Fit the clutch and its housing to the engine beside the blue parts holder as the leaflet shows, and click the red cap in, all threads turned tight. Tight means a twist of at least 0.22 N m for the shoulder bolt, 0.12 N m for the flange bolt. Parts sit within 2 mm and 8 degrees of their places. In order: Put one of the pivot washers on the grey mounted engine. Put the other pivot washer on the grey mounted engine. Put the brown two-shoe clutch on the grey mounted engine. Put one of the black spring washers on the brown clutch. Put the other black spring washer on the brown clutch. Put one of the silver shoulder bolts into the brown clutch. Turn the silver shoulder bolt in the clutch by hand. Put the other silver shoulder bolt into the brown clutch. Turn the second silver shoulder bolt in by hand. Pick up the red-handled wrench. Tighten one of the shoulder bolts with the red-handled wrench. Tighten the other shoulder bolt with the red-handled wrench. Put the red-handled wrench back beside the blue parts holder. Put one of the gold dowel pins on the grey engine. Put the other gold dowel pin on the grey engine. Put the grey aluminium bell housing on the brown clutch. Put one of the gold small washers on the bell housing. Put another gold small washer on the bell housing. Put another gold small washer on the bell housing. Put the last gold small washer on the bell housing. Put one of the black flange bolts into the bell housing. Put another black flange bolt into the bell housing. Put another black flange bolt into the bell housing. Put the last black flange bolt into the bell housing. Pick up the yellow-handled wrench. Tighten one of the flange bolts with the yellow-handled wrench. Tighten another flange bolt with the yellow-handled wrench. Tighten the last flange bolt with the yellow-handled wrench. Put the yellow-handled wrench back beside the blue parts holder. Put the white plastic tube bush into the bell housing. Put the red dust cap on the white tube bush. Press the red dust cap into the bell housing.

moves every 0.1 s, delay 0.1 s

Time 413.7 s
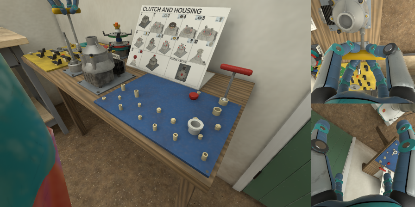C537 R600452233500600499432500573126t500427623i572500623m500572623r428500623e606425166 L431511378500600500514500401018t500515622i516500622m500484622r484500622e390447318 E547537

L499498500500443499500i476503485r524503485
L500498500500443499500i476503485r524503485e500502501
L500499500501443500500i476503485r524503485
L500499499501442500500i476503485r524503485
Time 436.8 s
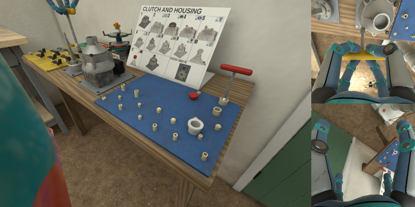C537 R600452233500600499432500573126t500427623i572500623m500572623r428500623e606425166 L430511378500600500594500534019t500515622i516500622m500484622r484500622e391446317 E547537

L500498499500443500500i477506486m499521488r524506485
L500499499501442500500i477506486m499521488r524506485
L499499500501442499500i477506486m499521488r524506485
L499498500501443499500i477506486m499521488r524506485
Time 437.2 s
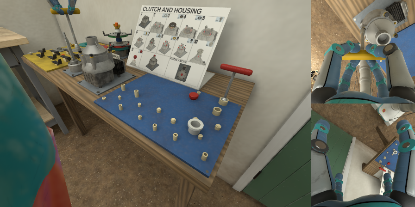C537 R600452233500600499432500573126t500427623i572500623m500572623r428500623e606425166 L430512378500600500536500593019t500515622i516500622m500484622r484500622e390446317 E547537

L499498500500443500500i477506486m499521488r524506485
L500498499500443500500i477506486m499521488r524506485
L500499499501442500500i477506486m499521488r524506485e499502500
L500498499501442499500i477506486m499521488r524506485
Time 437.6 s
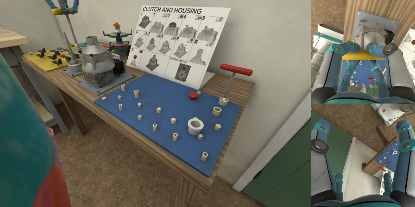C537 R600452233500600499432500573126t500427623i572500623m500572623r428500623e606425166 L430511378500600500454500589019t500515622i516500622m500484622r484500622e391446317 E547537

L499498500501443499500i477506486m499521488r524506485
L498499500500443500500i477506486m499521488r524506485
L500499500500442500500i477506486m499521488r524506485
L500499499500444499500i477506486m499521488r524506485
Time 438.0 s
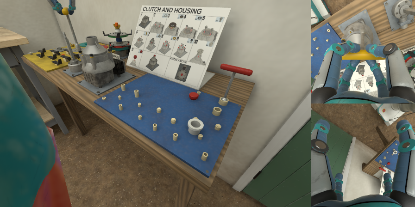C537 R600452233500600499432500573126t500427623i572500623m500572623r428500623e606425166 L430512378500600500403500524019t500515622i516500622m500484622r484500622e391446317 E547537

L500498499501455499500i477506486m499521488r524506485
L499498499501467500500i477506486m499521488r524506485
L499498500500482500500i477506486m499521488r524506485
L500499500i477506486m499521488r524506485
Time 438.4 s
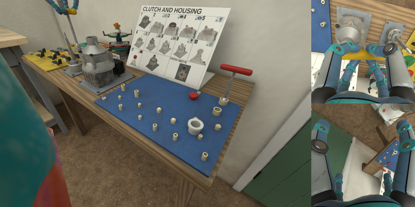C537 R600452233500600499432500573126t500427623i572500623m500572623r428500623e606425166 L430512378500600501406500465019t500515622i516500622m500484622r484500622e391445317 E547537

L500499499500499500500i477506486m499521488r524506485
Li477506486m499521488r524506485
Li477506486m499521488r524506485
Li477506486m499521488r524506485
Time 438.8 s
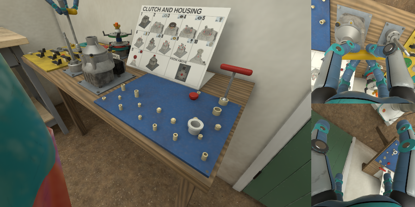C537 R600452233500600499432500573126t500427623i572500623m500572623r428500623e606425166 L430512377500600500407500463019t500515622i516500622m500484622r484500622e391445317 E547537

Li477506486m499521488r524506485
L500499500i477506486m499521488r524506485
L500500500i477506486m499521488r524506485
L500502500i477506486m499521488r524506485
L499503499i477506486m499521488r524506485
L499503499i477506486m499521488r524506485
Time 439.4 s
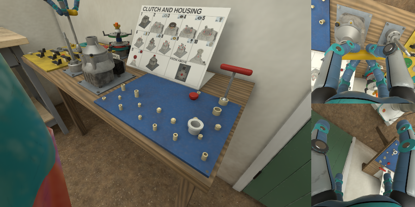C537 R600452233500600499432500573126t500427623i572500623m500572623r428500623e606425166 L430513378500600500407500463019t500515622i516500622m500484622r484500622e391445317 E547537

Li477506486m499521488r524506485
Li477506486m499521488r524506485
Li477506486m499521488r524506485
L500500500i477506486m499521488r524506485
L500500500500502500500i477506486m499521488r524506485
L500500500500511500500i477506486m499521488r524506485
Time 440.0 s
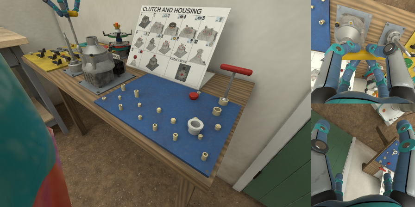C537 R600452233500600499432500573126t500427623i572500623m500572623r428500623e606425166 L430513378500600500407500463019t500515622i516500622m500484622r484500622e391445317 E547537

L500499500500523500500i477506486m499521488r524506485e499504501
L500499499499537500500i477506486m499521488r524506485
L500499499499548501500i477507486m499521488r524506485
L500500499500553501500i477507486m499521488r524506485
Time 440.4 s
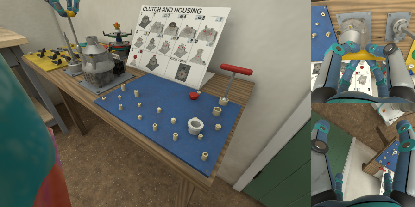C537 R600452233500600499432500573126t500427623i572500623m500572623r428500623e606425166 L430513378500600500400500504019t500515622i516500622m500484622r484500622e391446317 E547537

L500500499500555500500i477507486m499521488r524506485
L499500499499556500500i477507486m499521488r524506485
L499500500499556501500i477507486m499521488r524506485
L500500500500555501500i477507486m499521488r524506485
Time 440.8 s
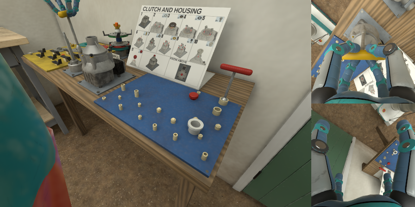C537 R600452233500600499432500573126t500427623i572500623m500572623r428500623e606425166 L430513378501600500434500575019t500515622i516500622m500484622r484500622e391446317 E547537

L500500499500555500500i477507486m499521488r524506485
L499500499499555500500i477507486m499521488r524506485e499504501
L499500499499556501500i477507486m499521488r524506485
L500500500499556501500i477507486m499521488r524506485
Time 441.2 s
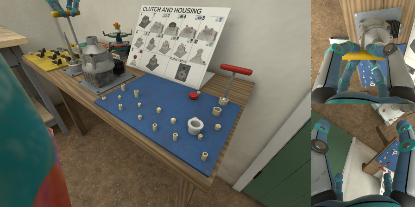C537 R600452233500600499432500573126t500427623i572500623m500572623r428500623e606425166 L431513378501600500509500600019t500515622i516500622m500484622r484500622e391446317 E547537

L499500500499555501500i477507486m499521488r524506485
L499500499500555500500i477507486m499521488r524506485
L499500499500556500500i477507486m499521488r524506485
L499500500499556500500i477507486m499521488r524506485
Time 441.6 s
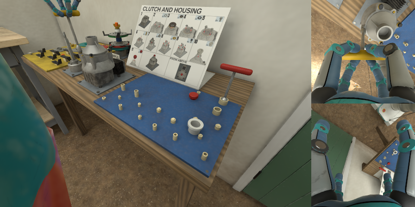C537 R600452233500600499432500573126t500427623i572500623m500572623r428500623e606425166 L431513377500600500579500561019t500515622i516500622m500484622r484500622e391446318 E547537

L499500500499555501500i477507486m499521488r524506485
L499500500500555501500i477507486m499521488r524506485
L499500499500555501500i477507486m499521488r524506485e498503500
L499500499499555500500i477507486m499521488r524506485
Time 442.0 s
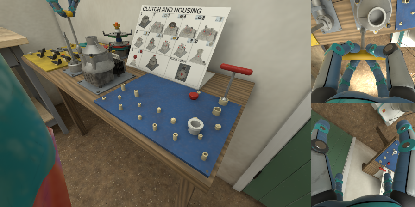C537 R600452233500600499432500573126t500427623i572500623m500572623r428500623e606425166 L431513377500600500599500484019t500515622i516500622m500484622r484500622e391446318 E547537

L500500500499556500500i477507486m499521488r524506485
L499500500500556501500i477507486m499521488r524507485
L499500500500555501500i477507487m499521488r524507485
L499500500499554500500i477507487m499521488r524507485
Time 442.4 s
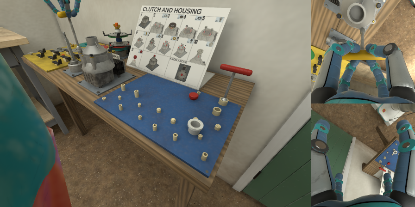C537 R600452233500600499432500573126t500427623i572500623m500572623r428500623e606425166 L431513377500600500555501417019t500515622i516500622m500484622r484500622e390447318 E547537

L499500500499552500500i477507486m499521488r524507485
L500500500500543501500i477507486m499521488r524507485
L500500500500531501500i477507486m499521488r524507485
L500500500500514500500i477507486m499521488r524507485
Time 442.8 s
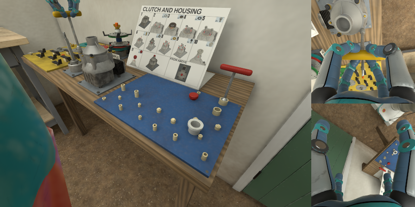C537 R600452233500600499432500573126t500427623i572500623m500572623r428500623e606425166 L431513378500600500490500401019t500515622i516500622m500484622r484500622e390447318 E547537

L499500500500500500500i477507486m499521488r524507485
L499497499500495500500i477507486m499521488r524507485
L499495499500492500500i477507486m499521488r524507485e499503500
L500494500500479500500i477507486m499521488r524507485e499503500
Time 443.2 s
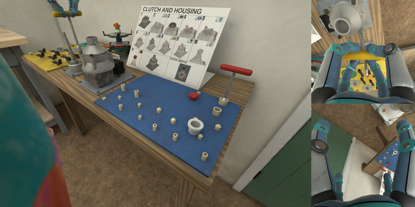C537 R600452233500600499432500573126t500427623i572500623m500572623r428500623e606425166 L430513377500600500487500401019t500515622i516500622m500484622r484500622e390447318 E547537

L500495500500464500500i477507486m499521488r524507485
L500497500501452500500i477507486m499521488r524507485
L499498500501445499500i477507486m499521488r524507485
L499498500501443499500i477507486m499521488r524507485
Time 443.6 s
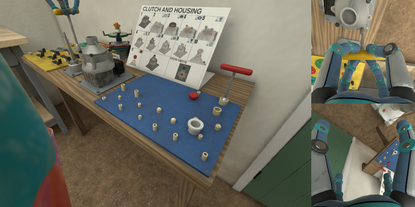C537 R600452233500600499432500573126t500427623i572500623m500572623r428500623e606425166 L431512378499600500542500409019t500515622i516500622m500484622r484500622e390447318 E547537

L499498499501443499500i477507486m498521488r524507485
L500499499501443500500i477507486m498521488r524507485
L500499499500442500500i477507486m498521488r524507485
L500498500500442499500i477507486m498521488r524507485e500503502
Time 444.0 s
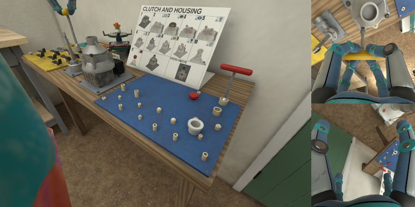C537 R600452233500600499432500573126t500427623i572500623m500572623r428500623e606425166 L430512377500600500596500472019t500515622i516500622m500484622r484500622e390446317 E547537

L499498500501443499500i477507486m498521488r524507485
L499498500501443500500i477507486m498521488r524507485
L499499499500442500500i477507486m498521488r524507485
L500499499501442500500i477507486m498521488r524507485
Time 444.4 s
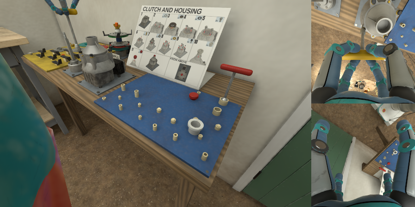C537 R600452233500600499432500573126t500427623i572500623m500572623r428500623e606425166 L430512378500600500584500554019t500515622i516500622m500484622r484500622e390447317 E547537

L500499500501443500500i477507486m498521488r524507485
L499498500501443499500i477507486m498521488r524507485
L499498499501443499500i477507486m498521488r524507485
L500498499500443500500i477507486m498521488r524507485e499502500
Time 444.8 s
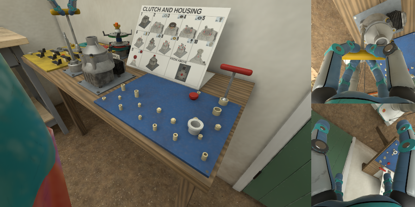C537 R600452233500600499432500573126t500427623i572500623m500572623r428500623e606425166 L430512378500600500516500599019t500515622i516500622m500484622r484500622e391446317 E547537

L500499500500442500500i477507486m498521488r524507485
L500498500501442499500i477507486m498521488r524507485
L499498499501442499500i477507486m498521488r524507485
L499498499500443500500i477507486m498521488r524507485
